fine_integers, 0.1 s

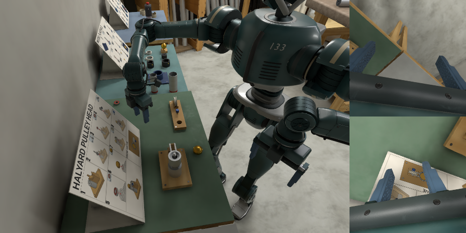R 466 -242 143, -1 0 -100, -4 100 0, 52. L 350 248 214, -1 -1 -100, 0 100 -1, 110. Base. Camera 773 333 746, -46 -55 -69, -75 66 -2
46624,-24225,14263,691,-31347,17,5151,35020,24814,21409,-18,-31347,102,11000,0,0,0

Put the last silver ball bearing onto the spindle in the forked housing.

46163,-29449,13263,-951,-31340,12,5151,35013,24843,21395,-18,-31346,88,11000,-9,14,-1
